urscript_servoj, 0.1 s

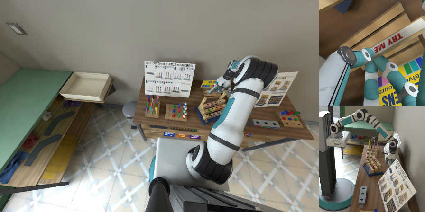R joints 23 53 74 0 53 -31, 665 -253 103, 0 0 -100, 99 14 0, 1, tips 0 -9 147, 90 -29 145, 6 6 147, -5 5 150, -97 -31 142. Torso joints 693. Base. Camera 11 192 844, 51 5 -86, 10 -99 0
servoj([0.3968, 0.9178, 1.2876, 0.0012, 0.9303, -0.5374])
rq_move(254)
set_thumb([0.000, -0.009, 0.147])
set_index([0.090, -0.029, 0.145])
set_middle([0.006, 0.006, 0.147])
set_ring([-0.005, 0.005, 0.150])
set_little([-0.097, -0.031, 0.142])
set_torso([0.693])
set_base([0.000, 0.000, 0.0000])

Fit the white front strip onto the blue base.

servoj([0.3972, 0.8452, 1.2831, 0.0010, 1.0109, -0.5378])
rq_move(255)
set_thumb([0.000, 0.001, 0.140])
set_index([0.089, -0.029, 0.146])
set_middle([-0.001, -0.002, 0.140])
set_ring([0.004, -0.007, 0.141])
set_little([-0.100, -0.032, 0.140])
